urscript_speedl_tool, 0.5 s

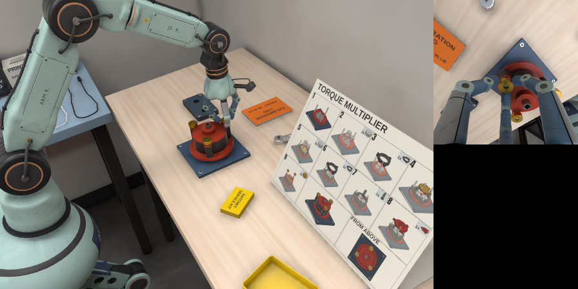R -71 692 989, 1 100 0, -75 1 -66, 27, tips 0 -22 146, 18 11 146, -19 11 146. Base. Camera 791, -8 62 78, 99 14 0

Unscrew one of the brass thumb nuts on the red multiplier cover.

speedl(in_tool([0.001, 0.000, -0.001, 0.00, 0.00, -0.06]), a=5)
rq_move(243)
set_thumb([0.000, 0.032, -0.015])
set_index([-0.037, -0.022, -0.020])
set_middle([0.037, -0.022, -0.021])
set_base([0.000, 0.000, 0.000])
